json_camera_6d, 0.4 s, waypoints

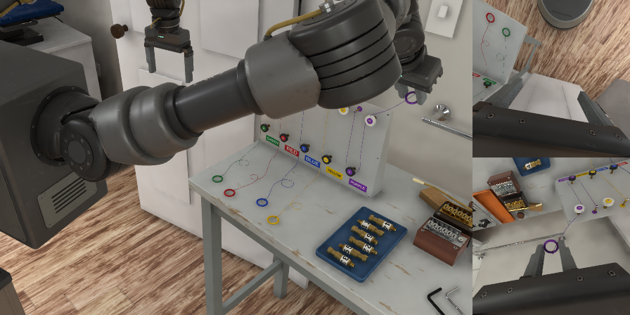R 349 -125 898, 43 40 81, -71 -41 58, 28. L -176 -227 1210, -1 82 58, -87 -29 40, 110. Camera 739, 1 -82 -58
{"right": {"position": [0.349, -0.125, 0.898], "rotation": [-0.565, 0.818, -0.108, -0.706, -0.412, 0.576], "gripper": 0.028}, "left": {"position": [-0.176, -0.227, 1.210], "rotation": [-0.495, 0.497, -0.713, -0.869, -0.291, 0.401], "gripper": 0.110}}

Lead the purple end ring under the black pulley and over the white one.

{"right": {"position": [0.371, -0.035, 0.918], "rotation": [-0.506, 0.862, -0.001, -0.705, -0.413, 0.577], "gripper": 0.001}, "left": {"position": [-0.177, -0.227, 1.210], "rotation": [-0.495, 0.497, -0.713, -0.869, -0.291, 0.401], "gripper": 0.110}}
